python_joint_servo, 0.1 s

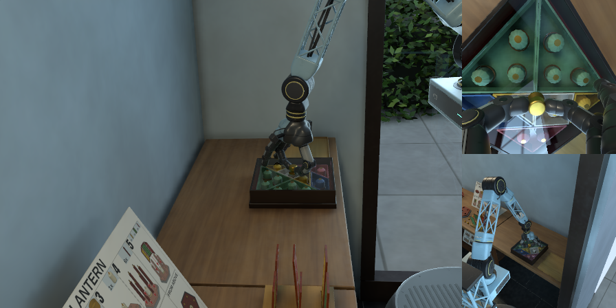R joints -19 41 -20 122 26 16 32, 621 -3 870, 7 -10 -99, 60 -79 12, 19, tips 0 -25 157, 30 95 176, 0 17 159, -30 105 172. Torso joints 570. Base. Camera 762 1536 1551, 3 -93 -37, -100 0 -6
arm.servo_j([-0.338, 0.723, -0.349, 2.123, 0.456, 0.287, 0.562])
arm.gripper.move(0.019)
arm.move_thumb(0.000, -0.025, 0.157)
arm.move_index(0.030, 0.095, 0.176)
arm.move_middle(0.000, 0.017, 0.159)
arm.move_ring(-0.030, 0.105, 0.172)
torso.move(0.570)
base.move(0.000, 0.000, 0.000)

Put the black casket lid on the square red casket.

arm.servo_j([-0.339, 0.722, -0.351, 2.124, 0.455, 0.288, 0.563])
arm.gripper.move(0.004)
arm.move_thumb(0.000, -0.018, 0.154)
arm.move_middle(0.000, 0.005, 0.154)
arm.move_ring(-0.030, 0.106, 0.171)
